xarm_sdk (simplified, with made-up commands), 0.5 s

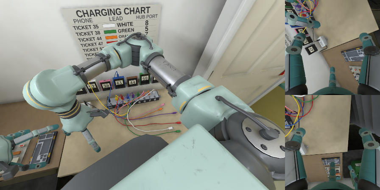R 346 42 175, 0 0 -100, -55 84 0, 142, tips 0 -83 146, 71 41 147, -71 41 146. L 401 204 181, 34 -52 -79, -79 30 -54, 142, tips 0 82 147, 71 -41 147, -71 -41 147. Base. Head -33 50. Camera 91 -38 600, 54 -35 -77, -54 -84 0
right.set_servo_cartesian([346.0, 41.8, 175.4, 179.9, -0.2, -146.7])
right.set_gripper_position(850)
right.move_thumb(0.0, -82.7, 146.1)
right.move_index(70.8, 40.9, 146.7)
right.move_middle(-70.9, 41.0, 146.4)
left.set_servo_cartesian([401.5, 203.5, 180.7, -145.7, -17.8, -122.6])
left.set_gripper_position(850)
left.move_thumb(0.0, 82.3, 146.5)
left.move_index(71.2, -41.1, 146.6)
left.move_middle(-70.8, -41.1, 146.6)
base.move(0.0, 0.0, 0.0)
head.move(-32.9, 50.0)

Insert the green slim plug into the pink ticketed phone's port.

right.set_servo_cartesian([345.8, 42.0, 175.5, 179.9, -0.2, -146.7])
right.move_thumb(0.0, -82.6, 146.1)
right.move_index(71.2, 41.0, 146.6)
right.move_middle(-71.3, 41.1, 146.2)
left.set_servo_cartesian([401.5, 203.8, 180.7, -145.7, -17.8, -122.6])
left.move_thumb(0.0, 82.2, 146.6)
left.move_index(70.9, -40.5, 146.2)
left.move_middle(-71.0, -41.4, 146.4)
base.move(-7.8, -48.7, -16.7)
